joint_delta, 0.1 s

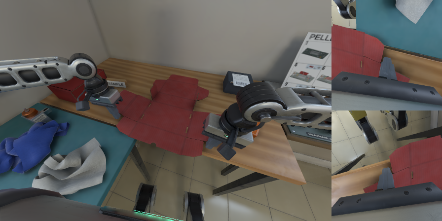R joints 85 47 -92 134 -97 80 -81, 303 -109 36, 2 14 -99, 19 97 15, 0. L joints 93 69 -100 117 95 -78 37, 375 259 35, -3 -15 -99, 19 97 -15, 0. Torso joints 269. Base. Head 9 48. Camera 118 12 390, 66 10 -74, 16 -99 0

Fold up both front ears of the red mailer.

R468528490508457457484500 L472510496486508538469500 B500500500 E501500
